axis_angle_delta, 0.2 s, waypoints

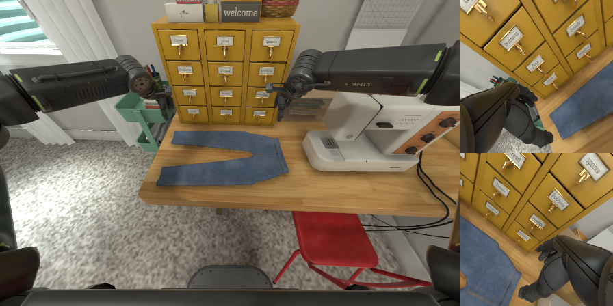R 613 -174 945, -1 0 -100, 100 -9 0, 65, tips 13 3 104, 17 87 105, 3 73 105, -10 73 102, -23 74 92. L 644 241 925, -1 0 -100, -100 0 1, 59, tips 13 -5 105, 17 -80 106, 4 -75 105, -10 -75 102, -23 -74 92. Base. Camera 133 1 1267, 66 0 -75, 0 -100 0

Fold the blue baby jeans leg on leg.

right position: 2.0 1.3 -3.1; rotation: -0.01 -0.28 -0.96 1.6; gripper: 5.7; thumb: 0.0 0.7 0.0; index: 0.0 0.0 0.0; middle: 0.0 -0.5 0.0; ring: 0.0 -0.5 0.0; little: 0.0 -0.5 0.0
left position: 1.9 0.4 -2.8; rotation: 0.21 -0.97 0.14 0.4; gripper: 4.9; thumb: 0.0 -0.4 0.0; index: 0.0 1.1 0.0; middle: 0.0 0.5 0.0; ring: 0.0 0.5 0.0; little: 0.0 0.5 0.0
base: 0.0 0.0 0.0
